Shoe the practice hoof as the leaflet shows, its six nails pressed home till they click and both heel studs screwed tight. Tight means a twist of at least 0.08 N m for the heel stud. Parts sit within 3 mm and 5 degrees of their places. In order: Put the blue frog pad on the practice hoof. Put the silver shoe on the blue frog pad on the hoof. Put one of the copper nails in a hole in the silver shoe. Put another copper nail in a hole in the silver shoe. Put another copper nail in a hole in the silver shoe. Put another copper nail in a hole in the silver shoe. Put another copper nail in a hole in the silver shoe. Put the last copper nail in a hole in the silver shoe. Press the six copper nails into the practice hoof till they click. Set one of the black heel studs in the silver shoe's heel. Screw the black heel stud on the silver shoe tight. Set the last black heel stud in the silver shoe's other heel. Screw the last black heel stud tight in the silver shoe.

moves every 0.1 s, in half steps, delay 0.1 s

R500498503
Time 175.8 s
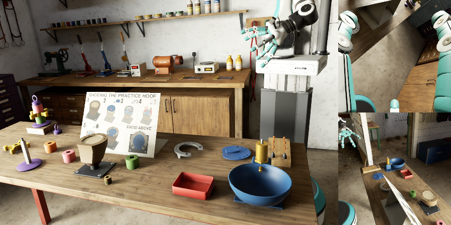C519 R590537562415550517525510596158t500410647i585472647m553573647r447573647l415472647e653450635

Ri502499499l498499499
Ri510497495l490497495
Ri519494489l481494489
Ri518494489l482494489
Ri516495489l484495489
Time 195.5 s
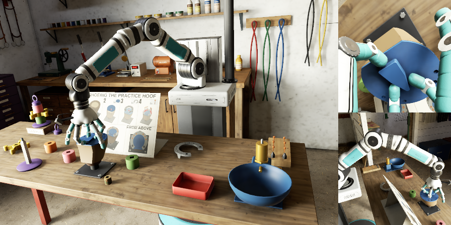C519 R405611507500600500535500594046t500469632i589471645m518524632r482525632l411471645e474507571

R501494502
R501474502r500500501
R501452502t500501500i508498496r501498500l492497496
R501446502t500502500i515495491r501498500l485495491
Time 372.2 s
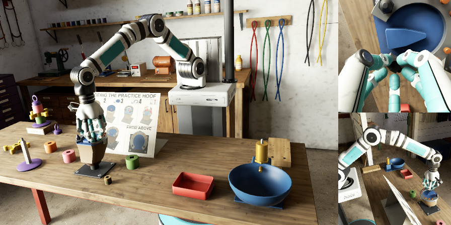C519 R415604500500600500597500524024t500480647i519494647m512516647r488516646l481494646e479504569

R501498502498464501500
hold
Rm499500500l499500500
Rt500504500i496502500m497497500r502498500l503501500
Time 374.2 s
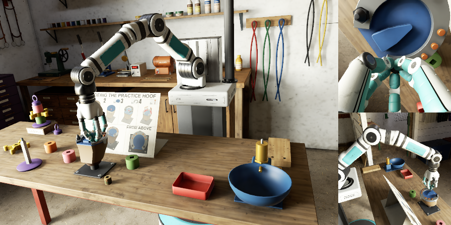C519 R415603500500600500594500467015t500486645i509497646m510512646r490514646l486495647e479503570

R501502502500606500500
R501502502500606500500
R501500502500606500500
R501502502500606500500
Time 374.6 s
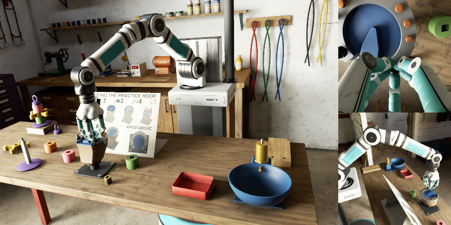C519 R415603500500600500543500410015t500486645i509497646m510512646r490514646l486495647e479503569

R501502502500606500500
R501502502500606500500
R500502503498606501500
R500502503498606501500
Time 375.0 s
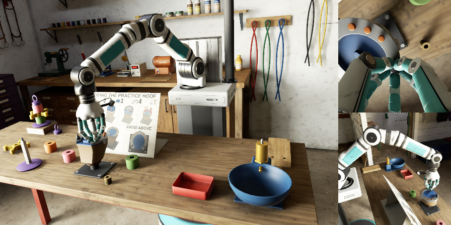C519 R415603500500600500466500406015t500486645i509497646m510512646r490514646l486495647e479504569

R501502504500606500500m494497497l510504495
R501502504500606500500r504495497
R501502504500606500500
R501502504499606498500t500501499
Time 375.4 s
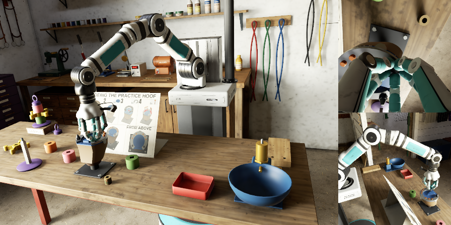C519 R415603500499600500409499458015t500486645i509497646m510512646r491514646l486496647e479503569

R500502503499606498500l510504494
R500502503500606500500
R501502502500606500500t500501500
R502502503500606500500
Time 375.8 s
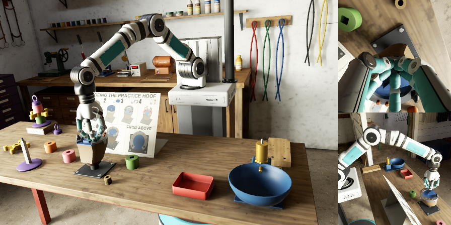C519 R414603500500600500407500536015t500486645i509497646m510512646r491514646l487496647e479503570

R502502503500606500500i493502496m494496496
R504502502500606500500
R504502502500606500500
R502502503500606500500
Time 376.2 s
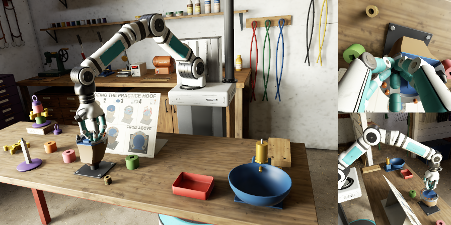C519 R415603500500600500460500592015t500486645i509497646m510513645r491514646l487496647e479503569

R502502503499606498500
R501502502499606498500
R501502502500594500500
R503502500500554500500m493495496
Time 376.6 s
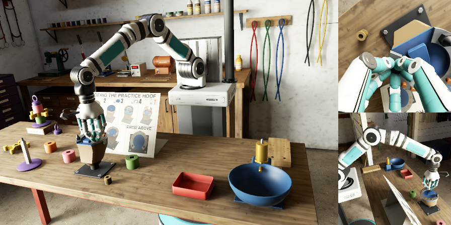C519 R414603500500600500536500593015t500486645i509498646m510513645r491514646l487496647e479503570

hold
hold
R501498502
hold
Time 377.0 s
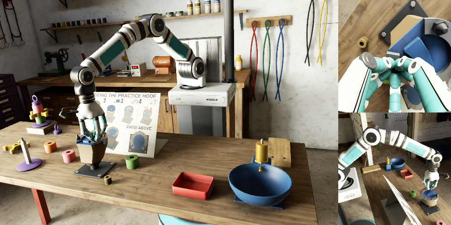C519 R414603500500600500549500587015t500486645i509498646m510513646r491514646l487496647e479503570

Ri493502496
Rl509504495
Rt500502499m496495498r504494497l508503496
R501498502
Rm496495497
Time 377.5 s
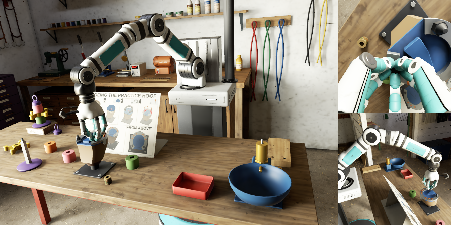C519 R415603500500600500549500587015t500487645i509498646m510513646r491514646l487496647e479503570

hold
hold
R502502499i495501497m497497498r502497498l505502497
R502504499t500501500i499500500m499500500r500499500l501500500
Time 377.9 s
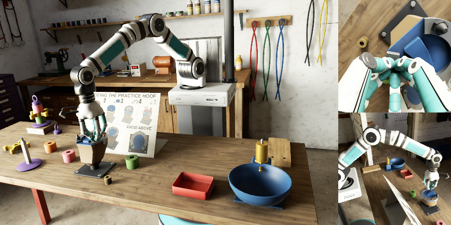C519 R415603500500600500549500587015t500487645i509498646m510513646r491513646l487495647e479503570

Rt500499500i501500500m500501500r500501500l499500500
hold
R503504500500498500500t500498500i501499500m501501500r499501500l499499500
R503504500500490500500t500498500i501499500m501501500l498499500
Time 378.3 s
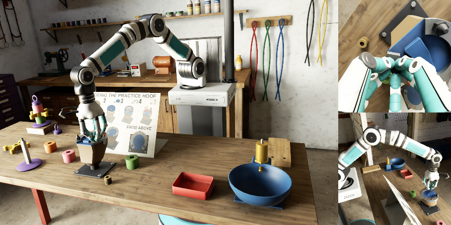C519 R414603500500600500549500587017t500486645i511498647m511514646r491515647l486496647e479503570

R503502500500456500500t500495500i503498500m502503500r497502500l496498500
R501502502500418500500i503498499m502504500
R501502502500398500500t500496500r498502499l498499500
R501498502499394498500t500500501m500501500r500501500
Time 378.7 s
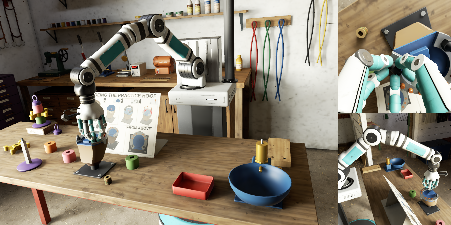C519 R415604500500600500509500600024t500481645i514496646m513516646r488517646l483494647e479504569

R501496502499394498500t500502500m499499500r501500500
R500496503498396501500t500502500i500500501m499498500r501499500
R500498503498396501500
R501498502500396500500
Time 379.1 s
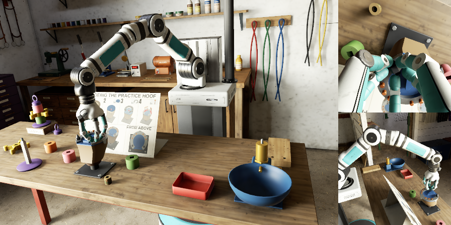C519 R415604500500600500435500576023t500482645i515496647m512516646r488517646l483494647e479504569

R501498502502396499500r501499500
R501500502500394500500i499501499
R501500502499394498500i498501499
R502498503500396500500
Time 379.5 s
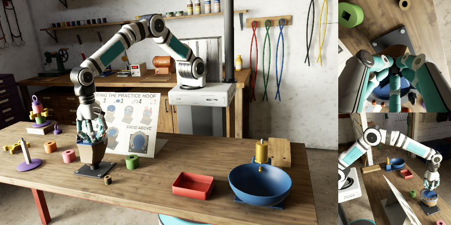C519 R415604500500600500400500507022t500483645i515496647m512515646r489516646l483494647e479504569

R501498502500396500500
R501498502500396500500
R501498502500396500500
R501498502500394500500r501499499
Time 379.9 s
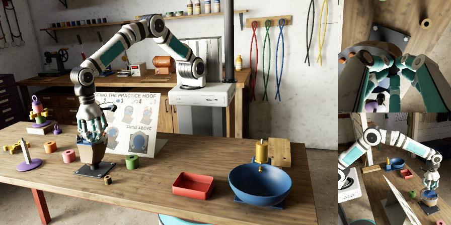C519 R415604500500600501424501435022t500483645i514497646m512515646r489517647l483494647e479504569

R500498503500394500500
R500498503500396500500r500499500
R501498502500396500500i498499500
R501500502500396500500
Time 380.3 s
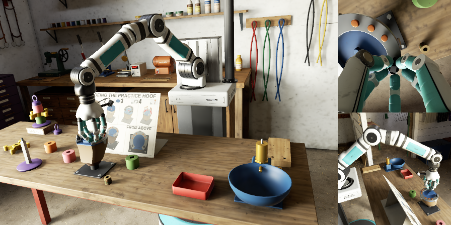C519 R415604500500600501493501400022t500483645i514497646m512515646r489516646l483494647e479504569

R500500503500396500500
R500500503500396500500
R500498503500394500500
R501498502500394500500i498499499r501500500
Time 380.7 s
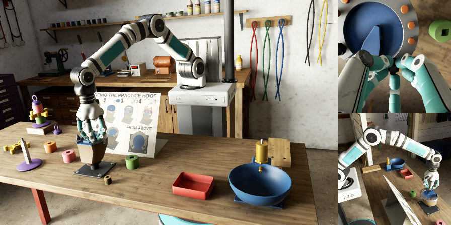C519 R415604500500600500566501425022t500482645i514496647m512515646r489516647l482494647e479504569

R501500502500396500500
R501500502500396500500l500501500
R501498502500396500500
R501498502500396500500r501499499
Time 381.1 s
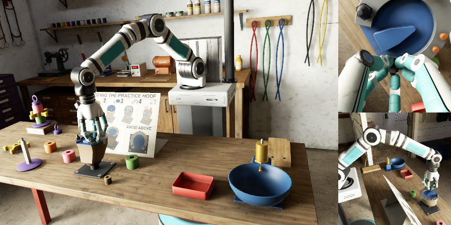C519 R415604500500600500600500494022t500482645i513496647m512515646r489516647l482494647e479504569

R501498502500396500500
R501500502500422500500i499500499
R501500502499464498500
hold
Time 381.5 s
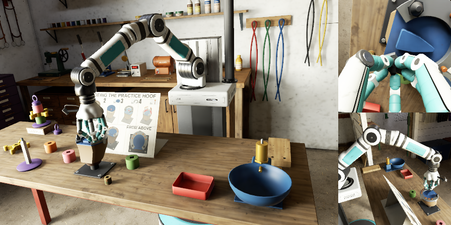C519 R415604500500600500584500555021t500482645i514496646m512515646r489516646l482494647e479503569

R501498502500500500500t500498502i500499500m500501501r499500500l501500500
Rt500497501m498499500l504501499
Rm497497501l501500500
hold
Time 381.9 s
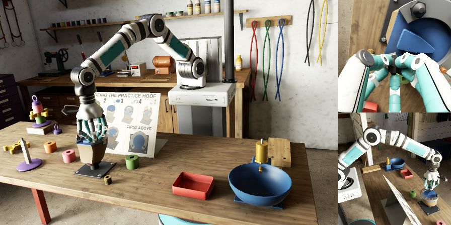C519 R415604500500600500583500556023t500480647i514495646m511515646r489516646l483495647e479504569

Rm497496500
Rm496495499
Rm496495499
Rt500502499i497502498m497497497r502497499l504502498
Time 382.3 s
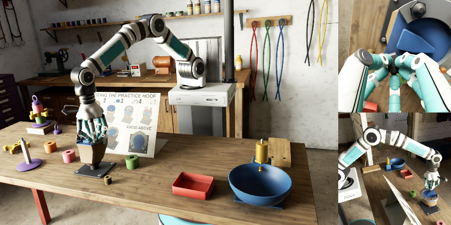C519 R415604500500600500583500556020t500480646i514495646m509511647r489516646l483494647e479504569

Rt500505498i492503496m495493495r504493497l509503496
Rt500507497i490504495m494492493r506492495l512504494
Rt500504498i493503496m495494495r504495496l509504495
R501500502500528500500r504495497
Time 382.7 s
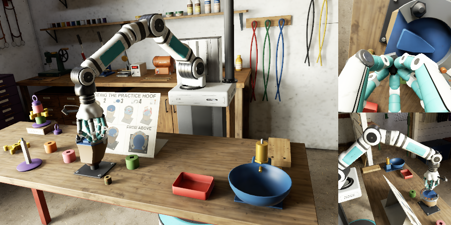C519 R415604500500600500583500556015t500483645i512496646m508510646r490514645l485494647e479504569

R501500502500570500500i493503496
R501498502500596500500i492503495l509504495
R500500503500604500500t500503499i491503495m494493496r505493496l510504495
R500500503501606502500t500504498i489504494m493492495r506491495l512505493
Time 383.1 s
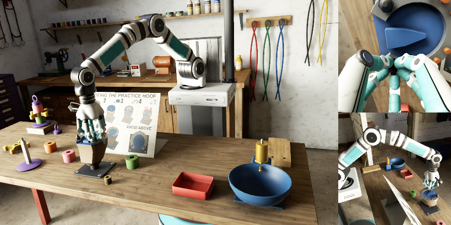C519 R415604500500600500600500505015t500483645i512496645m508509645r490514645l485494646e479504569

R500500503501606502500
R498500501500604500500
R498500501500604500500t500501500i496502497m495497497r502494497l509503495
R500502503500606500500t500500501i497502498m496498498r501495498l508503496
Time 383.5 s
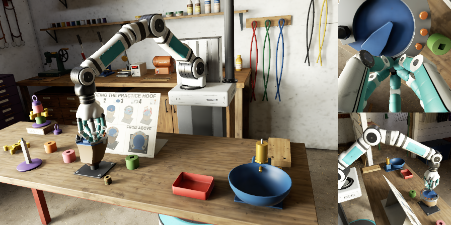C519 R415604500500600501574500433013t500484644i510496645m507508645r491514645l485495646e479504569

R501502502500606500500m495498497
R500502503500606500500
R501502504501604502500t500500499
R501502504501604502500m497497498r500494497
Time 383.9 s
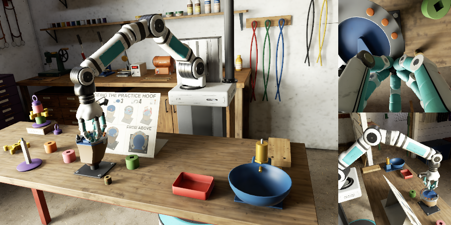C519 R415604499500600500503500400014t500484645i510496645m506510645r492514645l485495646e479504569

R501502504500606500500
R501502504500606500500l507503496
R501502504500606500500
R501502504500604500500
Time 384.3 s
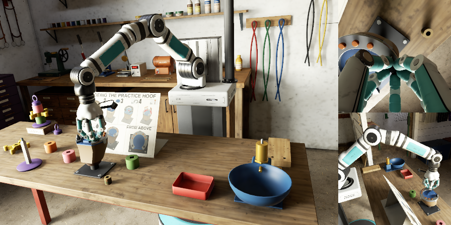C519 R415604500500600501431500427014t500483644i510496645m506510645r491514645l485495646e479504569

R501502502500604500500
R502502503500606500500r500495498
R502504503500606500500
R504504502500604500500t500501500m497495498r501496499l506501497
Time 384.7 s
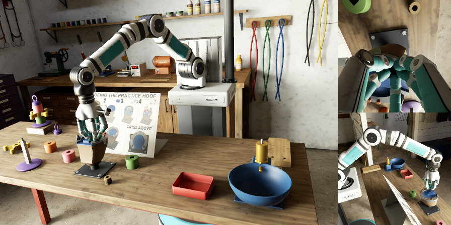C519 R414604500500600500400500498014t500483644i510496645m506510645r492514645l485496646e479504569

R506504501499604498500
R506504501499606498500m497495497r501496498
R504504502500606500500r501495498
R504504502500606500500
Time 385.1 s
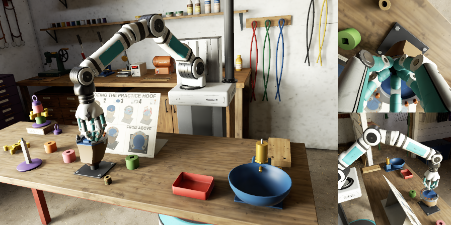C519 R414604500501600500429501570013t500484645i510496645m506509645r492514645l485496646e479504569

R504504502500606500500
R503504500500604500500m497496497r500495498
R502504499500604500500r499495498
R503504498500606500500
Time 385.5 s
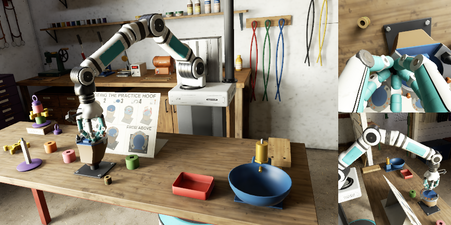C519 R414604500500600500499500600013t500484645i510496644m507509645r493515645l485497646e479504570

R503504498500592500500r498494498l507500497
R503504498500552500500
Rm496497497l506500497
R500504497498502501500
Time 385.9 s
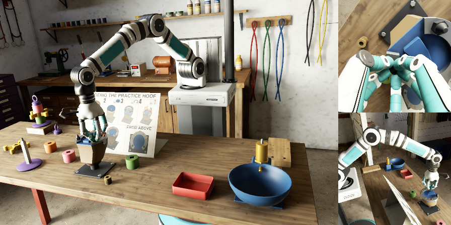C519 R415604500500600500550500587013t500484645i510496644m507509645r493515644l486496646e479504570

Rm496497498
Rm496496498
R501498502500500500500i496501498
hold
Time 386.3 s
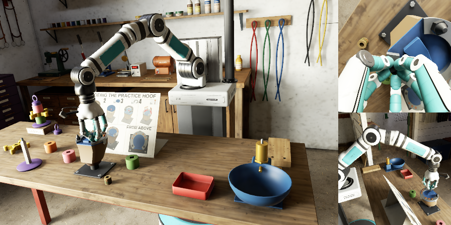C519 R414603500500600500551500586014t500484645i510497645m506510645r492514644l486496645e479503570

Rl505503498
Rr501496499
R501498502500500500500t500501499l505504497
Ri496501498m497496498
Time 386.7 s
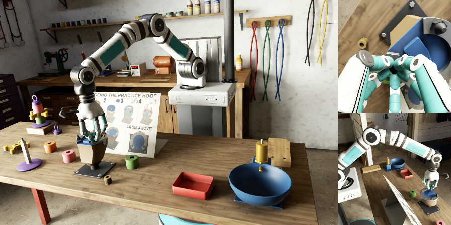C519 R414603500500600500551500586013t500484645i510496645m506509645r491513645l486495646e479503570

Ri497502498
hold
Rm498497498r501497498l504503497
R503502500500498500500i499501499m499499499r501499499l502501499
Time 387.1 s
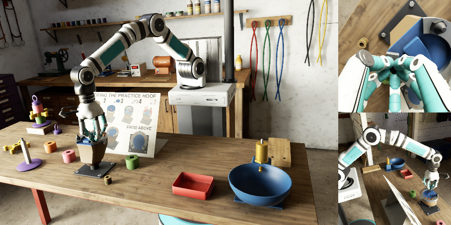C519 R414603500500600500551500586013t500484644i510496645m506509645r491513645l486496646e479503570

R502506499t500499500i501500500m500501500r500501500l499500500
R503506498499498498500r499500500
R503506500499496498500m500501500r499500500
R503504500t500499500i500499500
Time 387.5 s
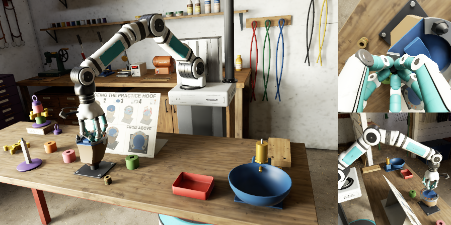C519 R415604500500600500550500587015t500483644i512497645m507511646r491515645l485495646e479504569

R502502499500496500500m500499500
R502502499500464500500
R503502500500422500500i499498500m500498499
R503502500500400500500r499499500
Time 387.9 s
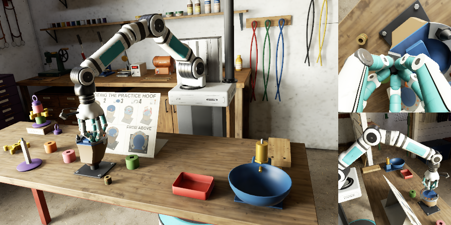C519 R414604500500600500532500595017t500483644i513497645m507512646r490515645l485495646e479504569

R502502499500394500500t500501500i498497500
R502502499499392498500
R503502500499392498500t500502500i498497500
R503502500500394500500m501498500l500499500
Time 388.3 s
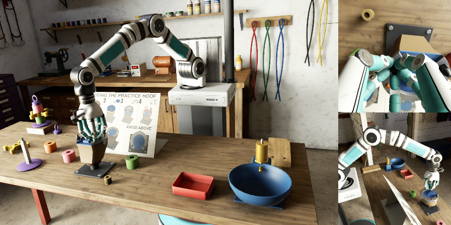C519 R414604500500600500456500590016t500483644i512496645m506511645r490515645l484495646e479504569

R503502500500394500500
R504502502500394500500m501498500
R502502503500394500500
R502504503502392499500t500502499m500498500r501499499
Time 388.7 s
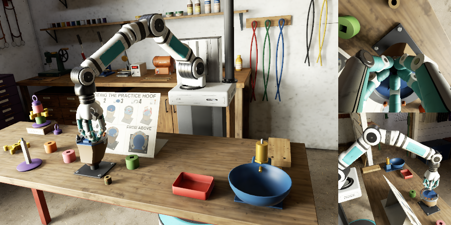C519 R414604500499600500405499532015t500483644i512495645m507511645r490515645l484495646e479503569

R502504503502392499500i499498499
R504502502502394499500
R504502502500394500500l500501500
R502502503500392500500
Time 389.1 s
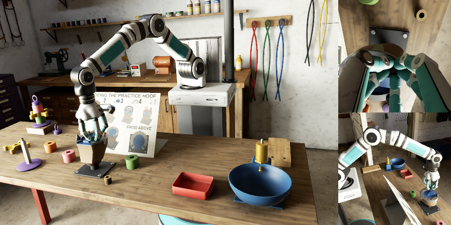C519 R414604500500600500411500455015t500484644i512495644m506511646r490515645l484495646e479504569

R502502503502392499500
R501502504502394499500t500502499i498499500
R501502504500394500500
R501502504500394500500t500503499m500497499
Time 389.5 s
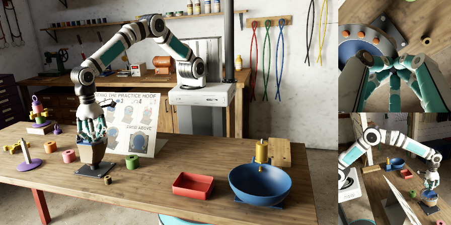C519 R415604499500600500470500405015t500484644i512495645m507511646r490515645l484495646e479504569

R501504504500394500500i498500500
R500504503500394500500
R500502503500392500500
R500504503501392502500r501498500
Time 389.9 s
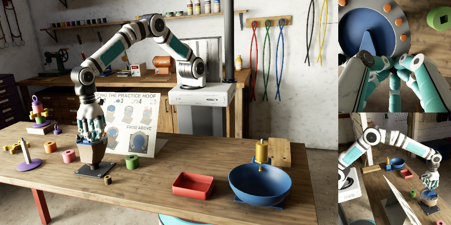C519 R415604500500600500547500412015t500484644i511495645m507511646r490515645l484495646e479503569

R500504503501394502500
R500502503500394500500i498500499m501497498
R500504503500396500500
R500504503500428500500r500498499
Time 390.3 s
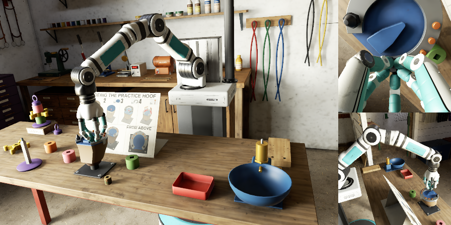C519 R415604500500600500596500471015t500484644i511495645m507511645r490515645l484495646e479503569

R501502502500470500500i499500499
Rm500497499
Rt500497501i503499501m503501501r499501500
Rt500496502i504500502m503502502r498502501l503501501
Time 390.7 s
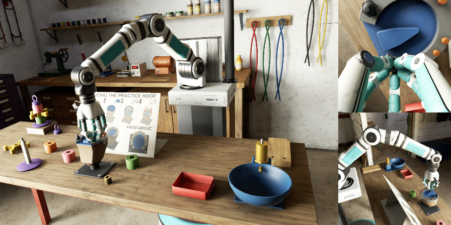C519 R415604500500600500600500493015t500484644i512495644m507511645r490514645l484495646e479503570

Rm502503502l504501501
R500502503m501502501l504501500
Rt500502500i497501499m498497499r502498499l503500498
Rt500505498i493502496m495493496r504494497l507502495
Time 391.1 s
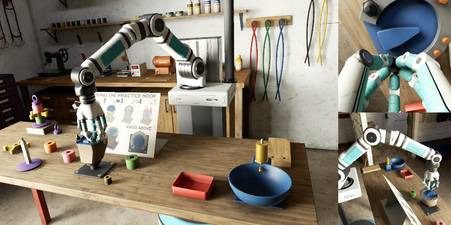C519 R415604500500600500600500493021t500481646i515496646m510513646r488516646l486496647e479503569

R500500503500502500500
R501500502500536500500
R501500502500578500500
R500502503500600500500i495501498m497496497
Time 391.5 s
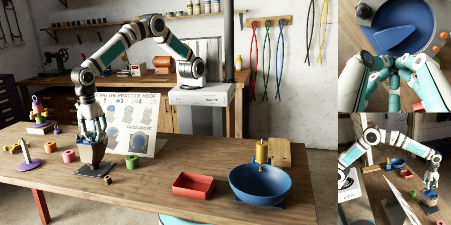C519 R415604500500600500597500475016t500483646i514496645m508511646r490514645l487496646e479503569

R500502503500606500500
R501502504500606500500
R502502503500606500500
R502502503500606500500
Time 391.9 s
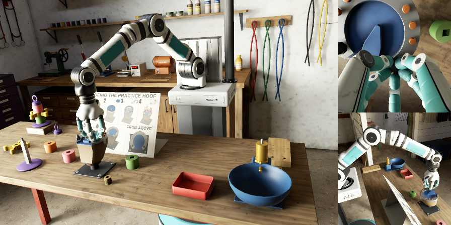C519 R415604500499600500551500414016t500483646i513496645m508511645r490514645l487496646e479503569

R502502503499606498500
R502502503499606498500
R501502504500608500500
R502502503500608500500
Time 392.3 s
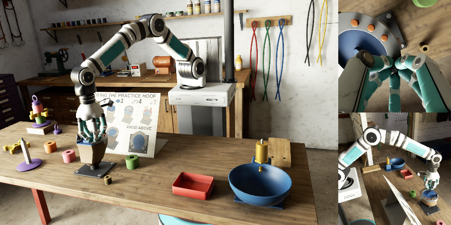C519 R415604500500600500474500403016t500483645i513496645m508511645r490514645l487496646e479503570

R502502503500606500500
R501502502500606500500
R501502502499606498500
R503502500499606498500
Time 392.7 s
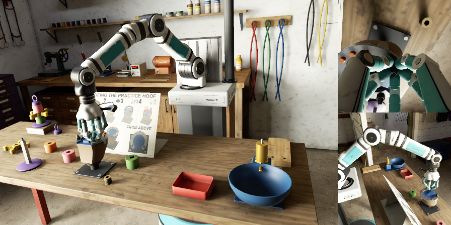C519 R414604500499600500413500451016t500483645i513496645m508511645r490514645l487496646e479504569

R503504500500606500500
R504504502500606500500
R504502502500608500500i495500498r501495498
R504504502500608500500
